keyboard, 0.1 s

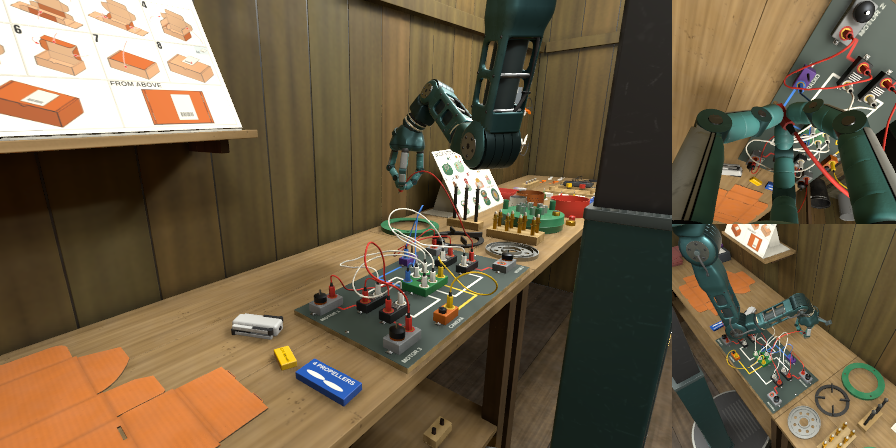R 179 173 1011, -11 99 -4, 69 5 -73, 6, tips 0 -10 149, 10 6 151, -10 6 151. Base. Camera 396, -1 27 96, 100 3 0

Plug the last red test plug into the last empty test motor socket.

> d22 r5 s5 k1 e2 l1 z17
